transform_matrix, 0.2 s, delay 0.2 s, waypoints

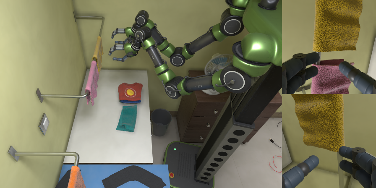R 756 -220 1352, 89 16 -43, 41 11 90, 30, tips 0 -24 145, 12 23 147, -12 23 147. L 709 -42 1351, 89 16 -43, -41 -11 -90, 29, tips 0 24 146, 12 -22 147, -12 -23 146. Base. Camera 352 875 2075, 12 -67 -73, -97 -23 5
right matrix: -0.189 0.413 0.891 0.756 0.982 0.106 0.159 -0.220 -0.029 0.904 -0.426 1.352; gripper: 0.030; thumb: 0.000 -0.024 0.145; index: 0.012 0.023 0.147; middle: -0.012 0.023 0.147
left matrix: 0.191 -0.414 0.890 0.709 -0.981 -0.107 0.160 -0.042 0.029 -0.904 -0.427 1.351; gripper: 0.029; thumb: 0.000 0.024 0.146; index: 0.012 -0.022 0.147; middle: -0.012 -0.023 0.146
base: 0.000 0.000 0.000

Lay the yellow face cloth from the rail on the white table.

right matrix: -0.127 0.453 0.882 0.796 0.990 0.113 0.085 -0.218 -0.061 0.884 -0.463 1.366
left matrix: 0.129 -0.455 0.881 0.750 -0.990 -0.114 0.086 -0.043 0.061 -0.883 -0.465 1.367; gripper: 0.030; index: 0.012 -0.023 0.147
base: 0.001 0.000 0.000
